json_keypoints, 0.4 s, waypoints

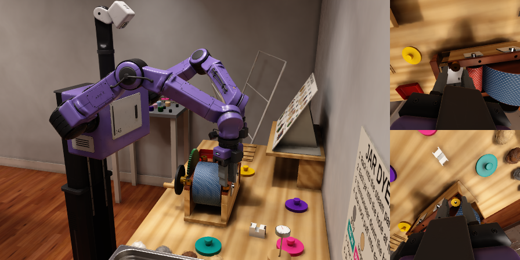R 596 -102 168, 0 0 -100, -37 -93 -1, 32. L 543 119 169, 0 0 -100, -17 -99 0, 34. Base. Camera 949 -1087 695, -41 85 -32, 90 43 0
{"right": {"points": [595.9, -102.2, 288.5, 605.9, -77.6, 168.6, 586.5, -125.7, 168.4]}, "left": {"points": [543.5, 119.5, 288.5, 538.7, 92.6, 168.6, 547.8, 145.8, 168.4]}, "base": [0.0, 0.0, 0.000]}

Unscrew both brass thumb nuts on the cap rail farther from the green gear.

{"right": {"points": [595.4, -103.1, 267.2, 605.6, -78.2, 147.4, 586.4, -126.4, 147.0]}, "left": {"points": [543.5, 118.6, 266.8, 538.8, 92.3, 146.7, 548.3, 145.4, 146.8]}, "base": [0.1, 0.0, 0.000]}
